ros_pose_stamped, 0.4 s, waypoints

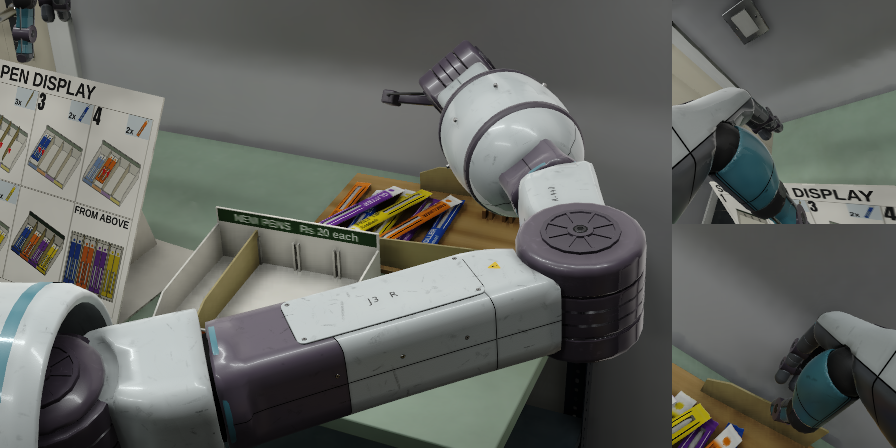R 875 -581 89, 26 -8 -96, 92 -27 27, 20, tips 21 38 153, 30 78 154, 6 79 154. L 783 6 321, 0 0 -100, -100 0 0, 119, tips 22 14 152, 30 -130 154, 6 -130 154. Base. Camera -589 -543 852, 85 10 -52, 9 -99 -5
right_pose: {position: {x: 0.8754, y: -0.5807, z: 0.0887}, orientation: {x: 0.792, y: 0.595, z: 0.080, w: 0.111}}
right_gripper: {position: 0.0201}
right_thumb: {thumb_x: 0.0211, thumb_y: 0.0380, thumb_z: 0.1530}
right_index: {index_x: 0.0301, index_y: 0.0784, index_z: 0.1543}
right_middle: {middle_x: 0.0060, middle_y: 0.0786, middle_z: 0.1544}
left_pose: {position: {x: 0.7831, y: 0.0064, z: 0.3212}, orientation: {x: 0.707, y: -0.707, z: 0.000, w: 0.000}}
left_gripper: {position: 0.1190}
left_thumb: {thumb_x: 0.0215, thumb_y: 0.0136, thumb_z: 0.1519}
left_index: {index_x: 0.0299, index_y: -0.1296, index_z: 0.1536}
left_middle: {middle_x: 0.0058, middle_y: -0.1302, middle_z: 0.1545}
base: {forward: 0.0000, left: 0.0000, turn_left: 0.000}

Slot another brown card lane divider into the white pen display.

right_pose: {position: {x: 0.8739, y: -0.5815, z: 0.0566}, orientation: {x: 0.795, y: 0.591, z: 0.079, w: 0.112}}
right_gripper: {position: 0.0200}
right_thumb: {thumb_x: 0.0209, thumb_y: 0.0378, thumb_z: 0.1531}
left_pose: {position: {x: 0.7829, y: 0.0062, z: 0.3213}, orientation: {x: 0.707, y: -0.707, z: 0.000, w: 0.000}}
base: {forward: -0.0001, left: -0.0001, turn_left: 0.000}
